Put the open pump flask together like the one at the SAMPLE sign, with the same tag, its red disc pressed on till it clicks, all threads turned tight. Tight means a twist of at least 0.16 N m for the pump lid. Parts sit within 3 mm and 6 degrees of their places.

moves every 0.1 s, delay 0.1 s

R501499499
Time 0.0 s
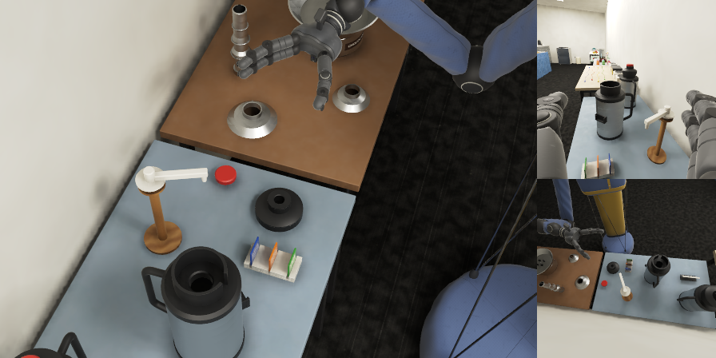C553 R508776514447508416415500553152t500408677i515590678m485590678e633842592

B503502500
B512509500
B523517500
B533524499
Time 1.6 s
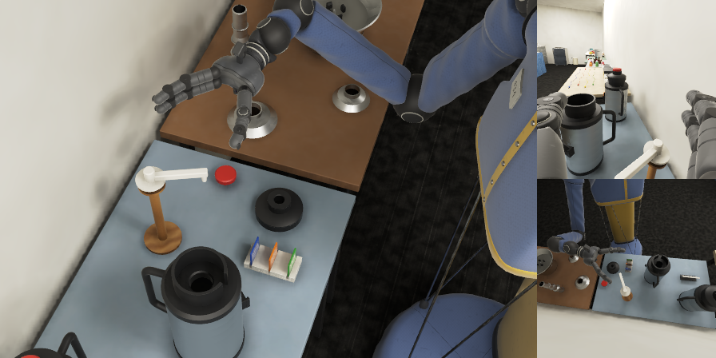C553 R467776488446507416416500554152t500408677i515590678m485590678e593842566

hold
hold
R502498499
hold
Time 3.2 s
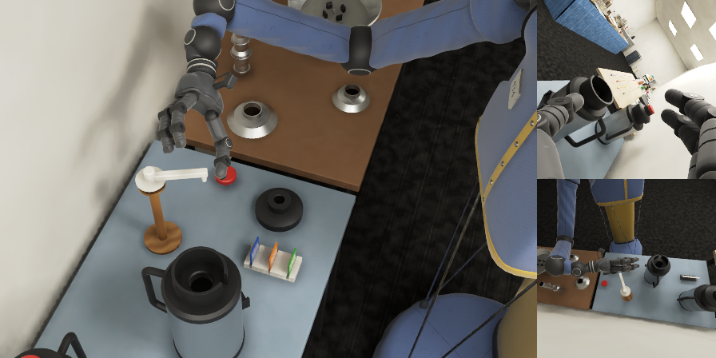C553 R468777466505516401445418484105t500431677i515559678m485559678e557816581

R500497478510480526500t500509500i500488500m500488500e451449503
R500497480509481525500t500509500i500495500m500495500e455443509
R501498482508482523500t500510500i500495500m500495500e460441510
R501498482507482522500t500510500i500496500m500496500e462440506
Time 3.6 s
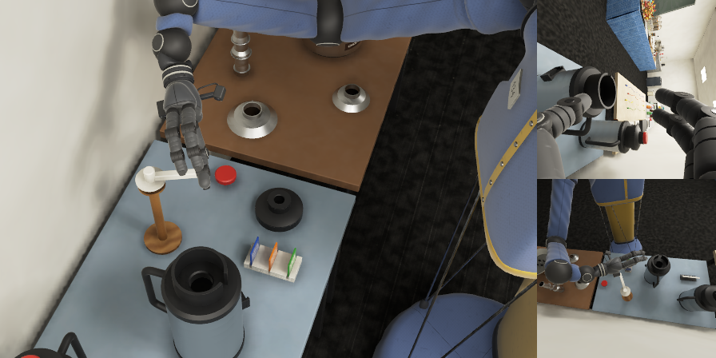C553 R468777457524534409489408463083t500442677i515548678m485548678e536795583

R501497482507482522500t500510500e464440501
R501498482508482522500t500503500i500496500m500496500e467442496
R501498481508481522500t500501500i500499500m500499500e469441492
R501497480507480523500t500504500i500497500m500497500e470440488
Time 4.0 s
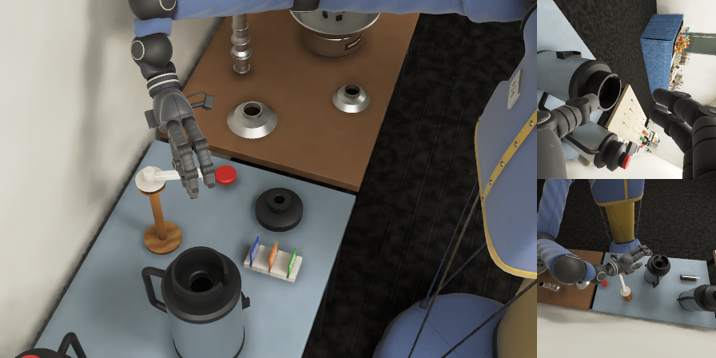C553 R468777450534552422531415457070t500451677i515543678m485543678e520769583

R501497481507480523500t500518497i500488498m500488498e473442484
R502497480508479523500t500503500i500501500m500501500e475441480
R502498479509478524500e476441475
R502498478509476524500e478441470
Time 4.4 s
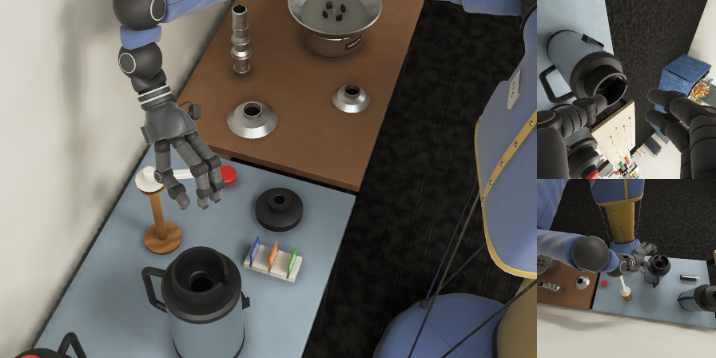C553 R468777442535572440571438467056t500460676i515539678m485539678e508743576

R501497477510474525500i500503500m500503500e479439464
R502498476511472527500e483440461
R503498474512469528500e486439455
R503498473513467528500e489443451
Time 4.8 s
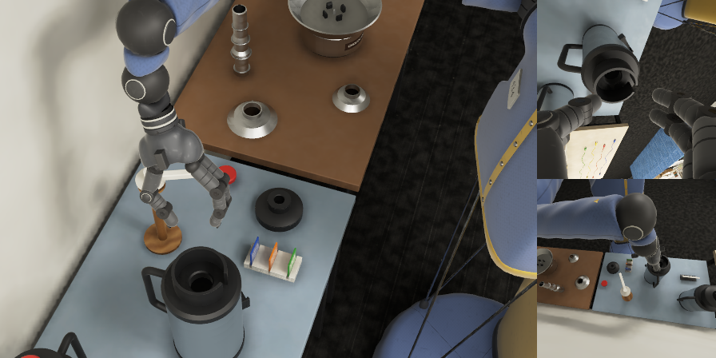C553 R468777433523591464597475497066t500455677i515544678m485544678e499716560

R502499473514466528500e493448450
R502498474514465528500
R503499474515465527500
R504500474515465527500
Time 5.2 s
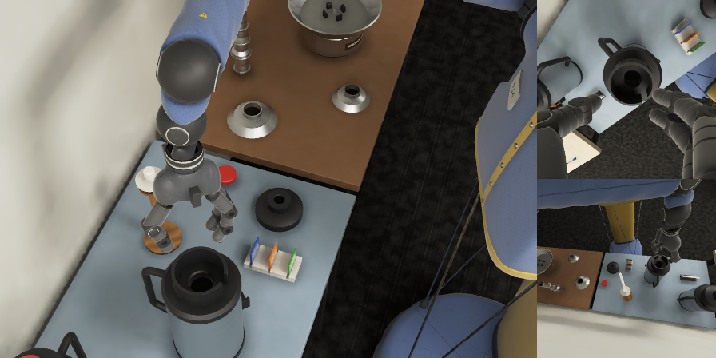C553 R468778422494599489587511548066t500455677i515544678m485544678e496692539

R503500474515465526500
R503500475516465526500
R503501475516465526500
R504501474516465526500
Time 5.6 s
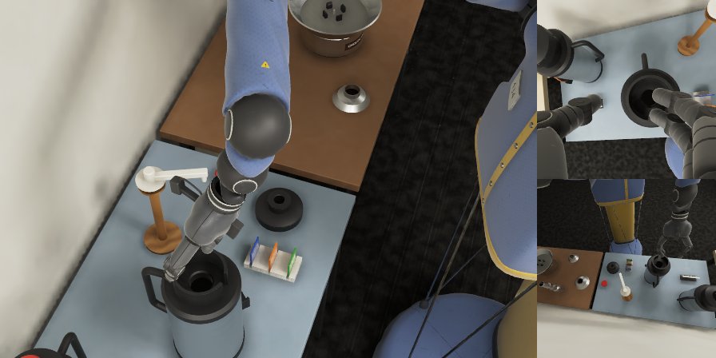C553 R467778412457591499541520589066t500455677i515544678m485544678e498678519

R504501476515469524500e513466462
R503501480513473520500e522449462
R503500486510479515500e518462473
R503500491506487509500e507488489
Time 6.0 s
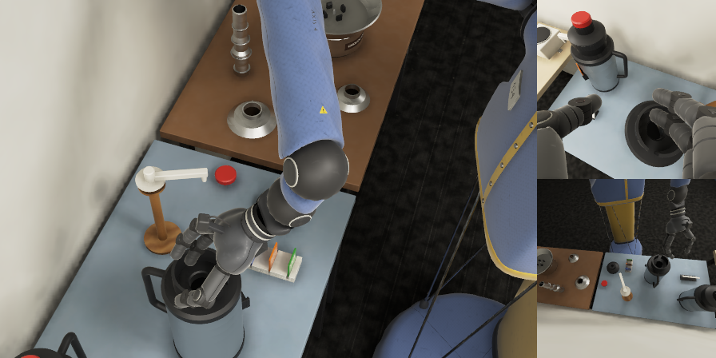C553 R467778403431572491492504600066t500455677i515544678m485544678e505661501

R501500495502493505500e500500498
hold
hold
hold
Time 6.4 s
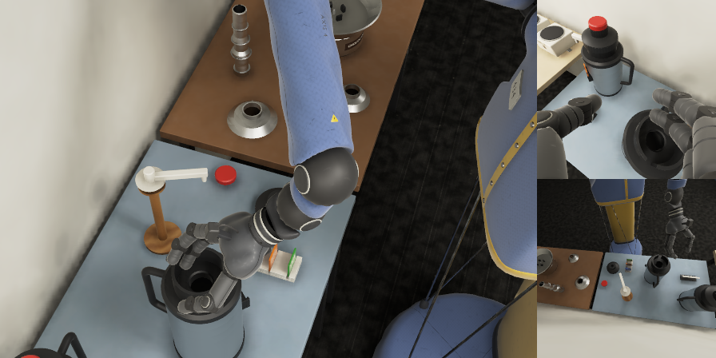C553 R467778401428568487482500598066t500455677i515544678m485544678e507658497

hold
hold
hold
R502498498
hold
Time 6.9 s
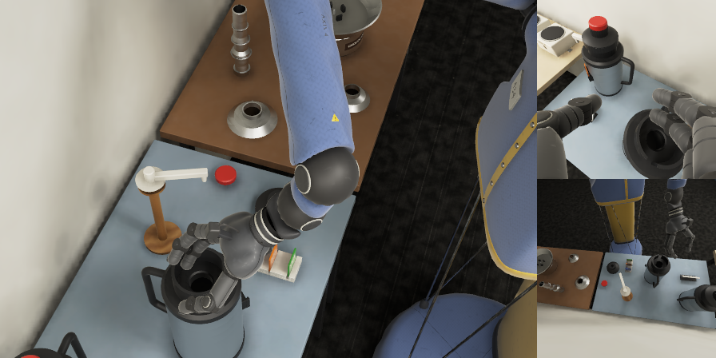C553 R467778401428568487483500598066t500455677i515544678m485544678e507658497

hold
R508503504500501499500
R515508511500503499500e501500497
R523514517499506499500e510485484
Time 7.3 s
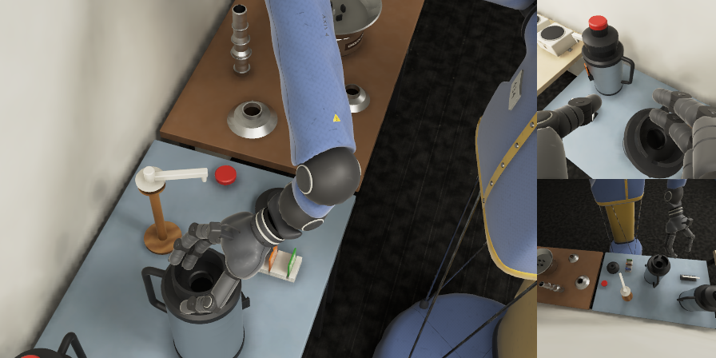C553 R469778401428569488483500599066t500455677i515544678m485544678e507658497

R531519522498507498500e510487482
R535522526499508497500e504497486
R534525528499509496500e509492479
R533526529498510496500e509493476
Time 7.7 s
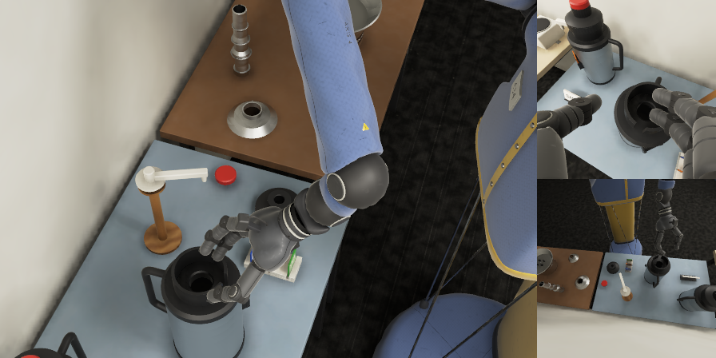C553 R481786411429570493493503600066t500455677i515544678m485544678e510653490

R532527529499510497500e500506483
R530530529499509496500e495517488
R527532530499509496500
R525532530498510497500
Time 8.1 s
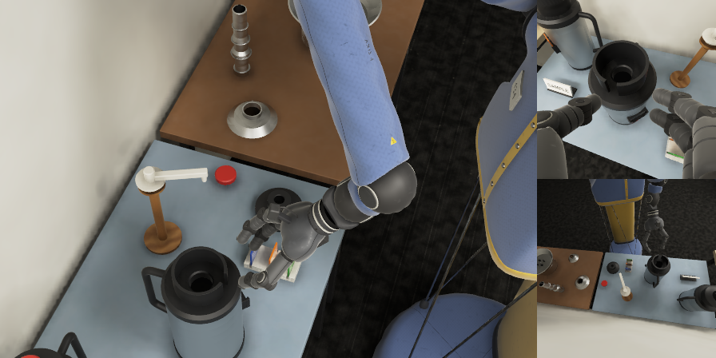C553 R494799425432573500507507600066t500455677i515544678m485544678e512654481

R523534529498510497500
R520535528499510497500
R519537529499510496500
R516538529499509496500
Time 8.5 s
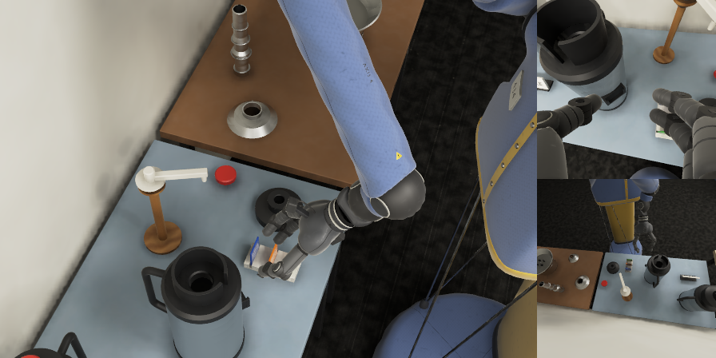C553 R504815439436577507522510597066t500455677i515544678m485544678e508665477

R512539529498509497500e488533503
R510540528498509497500
R508539527499509497500
R505538525499509497500
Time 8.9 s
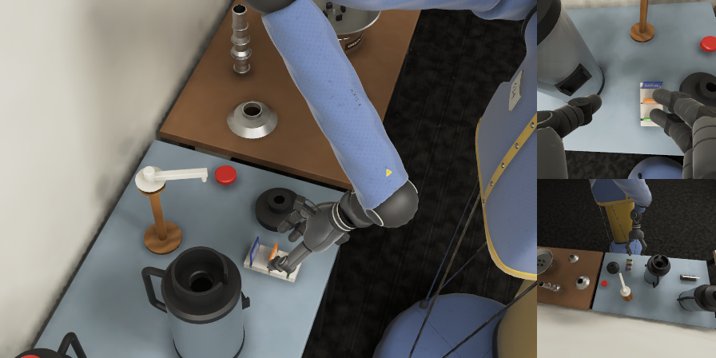C553 R509833452441580513536511593066t500455677i515544678m485544678e503680477

R504535523498508497500
R502527517499506498500e488531525
R502517511499504499500e491524522
R501508505
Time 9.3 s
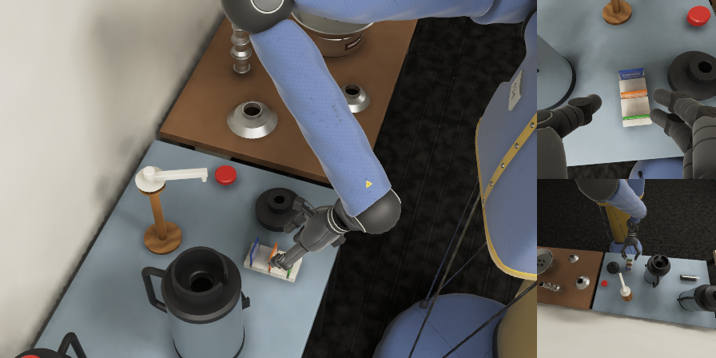C553 R511849462446583518547511588066t500455677i515544678m485544678e498696484

R501501500
hold
hold
hold
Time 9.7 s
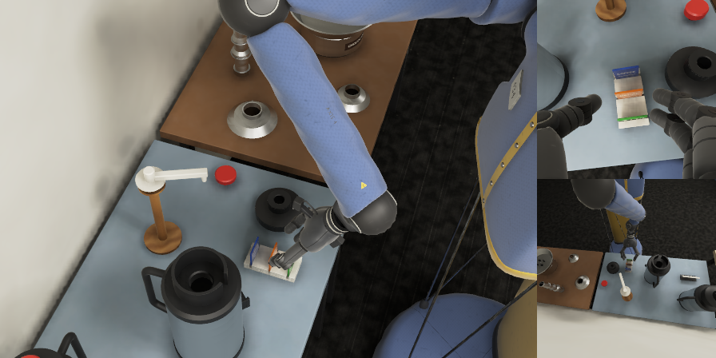C553 R511851464447583518548512587066t500455677i515544678m485544678e497699486

hold
R500499500
hold
hold
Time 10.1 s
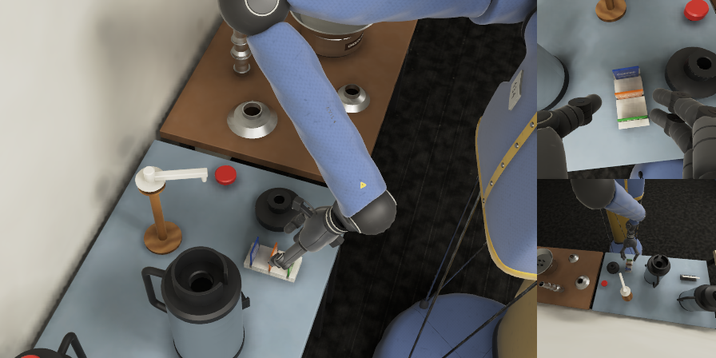C553 R511851464447583518548512587066t500455677i515544678m485544678e497699487

hold
R498505500
R496512501
R495516502
R494516503
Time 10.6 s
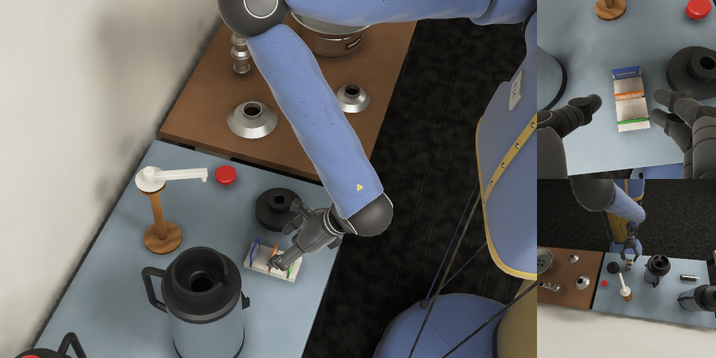C553 R510854464447583518548512587066t500455677i515544678m485544678e496701488

R495515502
R496512501500499500500
R497510501
R498508501
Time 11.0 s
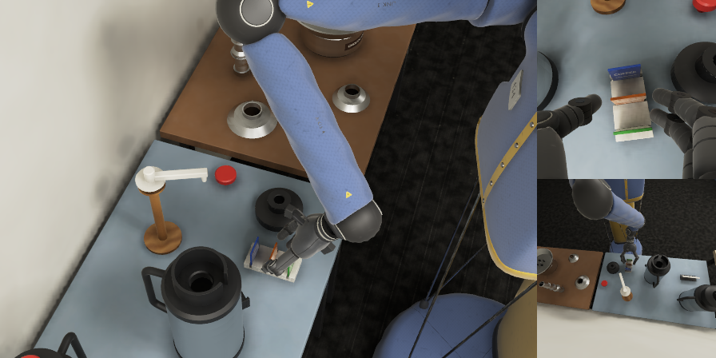C553 R507861465447583518548512587066t500455677i515544678m485544678e495707490

R499504500
R500501499
hold
hold
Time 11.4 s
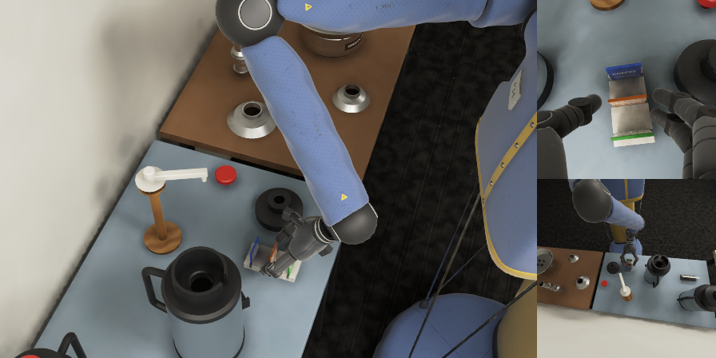C553 R506864466447583518547512587066t500455677i515544678m485544678e495709491

R500498499t500502500i500497500m500497500
R500497499t500503500i500498500m500498500
Rt500503500i500497500m500497500
Rt500511500i500490500m500490500
Rt500512500i500488500m500488500
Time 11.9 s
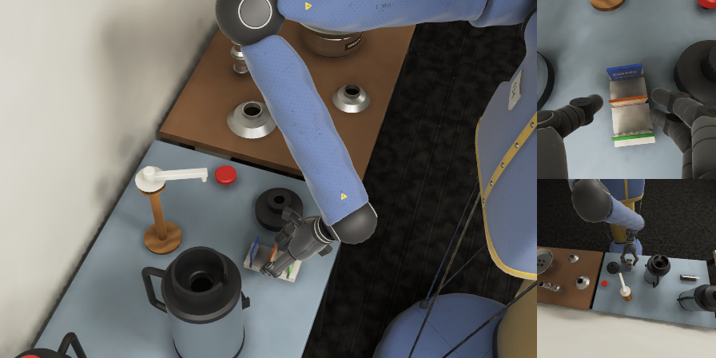C553 R506863466447583518547512587062t500457677i515542678m485542678e495709491

Rt500512500i500488500m500488500
Rt500502500i500499500m500499500
Rt500504498i500497499m500500499
Rt500508497i500494498m500498499
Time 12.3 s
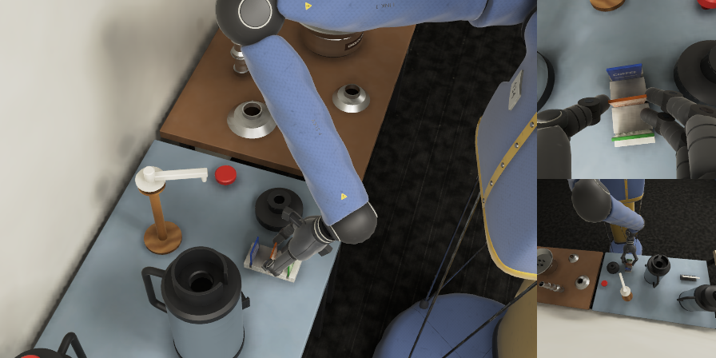C553 R506863466447583518547512587043t500467677i515534679m485530678e495709491

R501497500t500509497i500492498m500495499
R501489500t500509498i500490498m500494499
R501478499i500489497
R500464496501498500500i500488497e502466506
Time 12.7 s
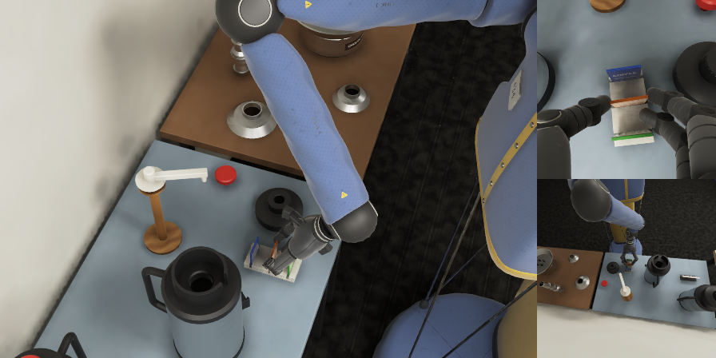C553 R506861466447583518547512587040t500469676i515535678m485528677e495707492

R499456491501494499500t500508498e504457510
R497459485500489500500m500499500e504460514
R495467480500484500500e503468520
R492475478500482500500
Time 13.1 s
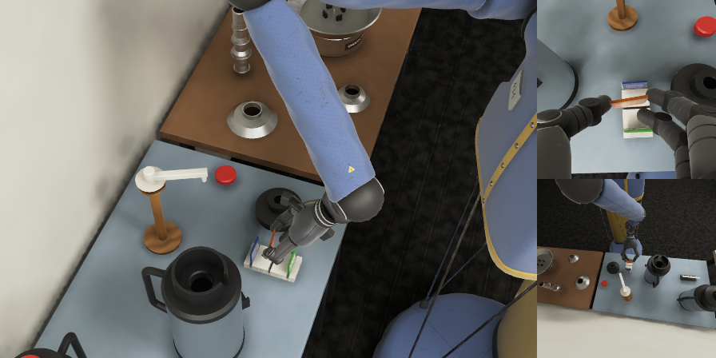C553 R505844462446583513539511591039t500469676i515535678m485525676e497690495

R492481477500481500500e497495540
R492484476500481500500e494508552
R492485477499482500500
R492484477499481500500
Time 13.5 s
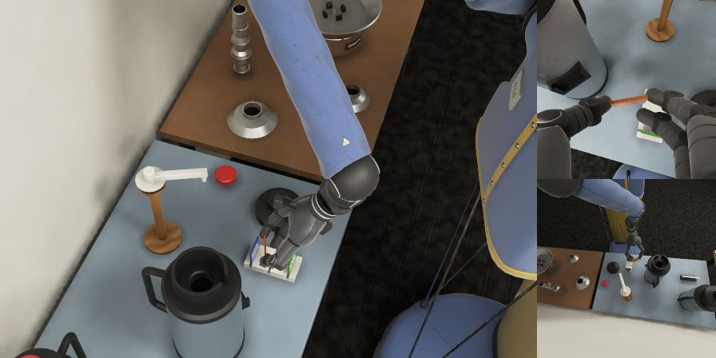C553 R501835452445583498512510599038t500469676i515535678m485525676e496686509

R493484476499481501500
R493484475499481501500
R492484477499481500500
R493487481499485499500
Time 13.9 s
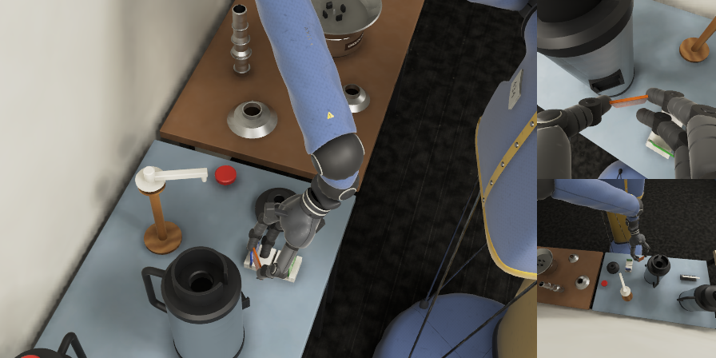C553 R498829441447583482484510598038t500469676i515535678m485525676e496684524

R495491486499489500500
R498495492499493500500
R501498497
hold
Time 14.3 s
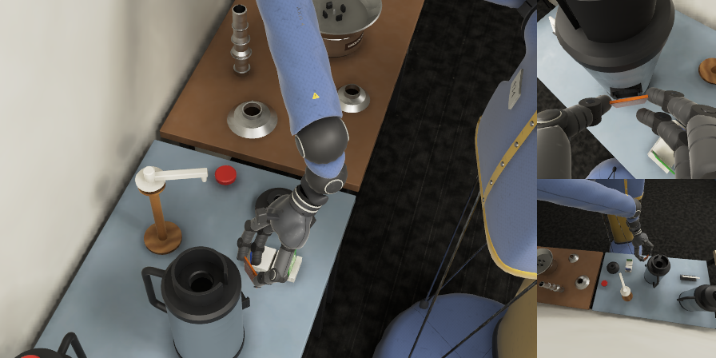C553 R495825435451583473467511594038t500469676i515535678m485525676e497683534

hold
R501499499
hold
R501500499498500501500
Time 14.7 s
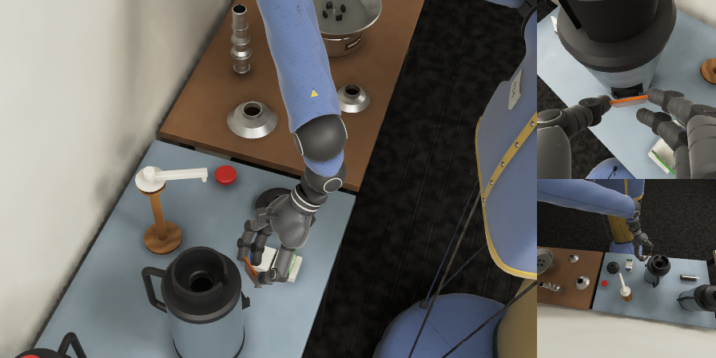C553 R495825435452583473467511594038t500469676i515535678m485525676e497683535

R500502498493500502500e501516525
R498503498489501502500
R498503499487501502500
R498504499486501503500
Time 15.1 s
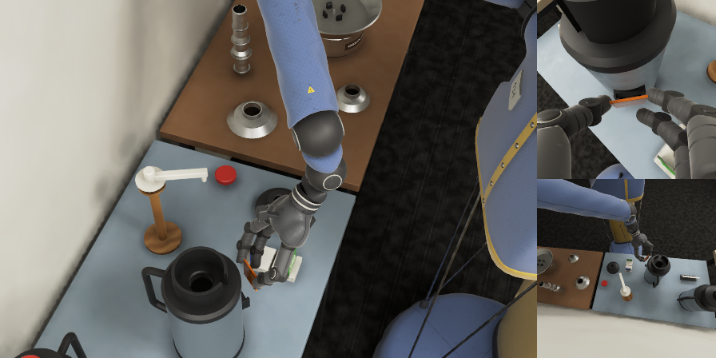C553 R495826434450579466467519592038t500469676i515535678m485525676e498689544

R498503499488501503500
R497502498492500502500
R496502495
R495501495498500501500
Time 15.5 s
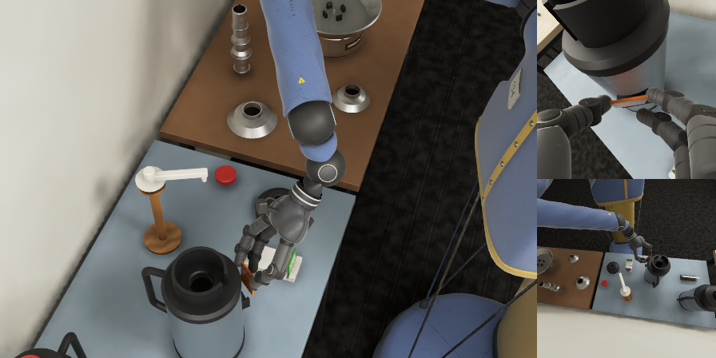C553 R493827434447571454467533589038t500469676i515535678m485525676e500704562

R495500496
R496499499
R497498503
R498499503501500500500
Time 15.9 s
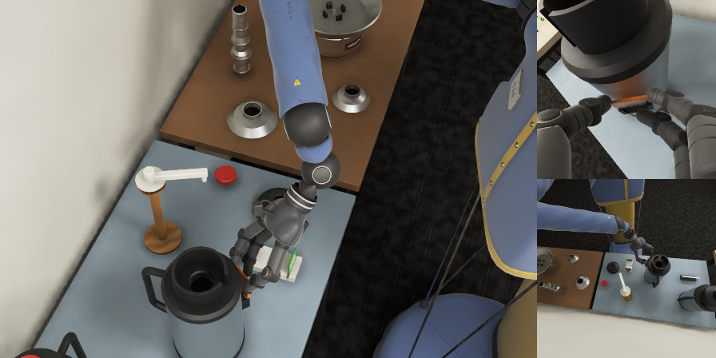C553 R491828433447570453467534588038t500469676i515535678m485525676e501706564

R499499501503500501500
R500500497506501502500
R501501495509502502500
R502501494510502502500
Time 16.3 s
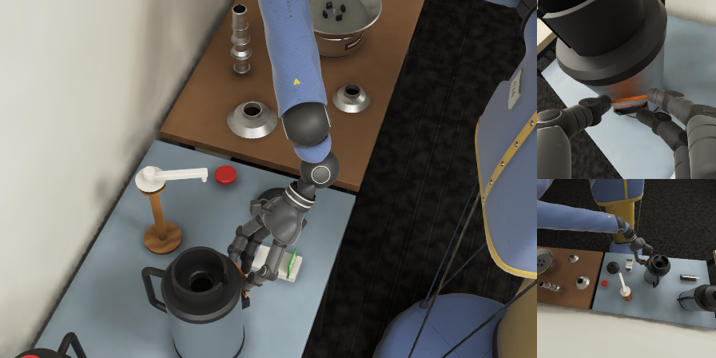C553 R490828434446571456467530590038t500469676i515535678m485525676e500703560

R502501494510502503500e490483450
R502501495509502502500e493485456
R501501496506502501500e496491470
R501502497504501499500
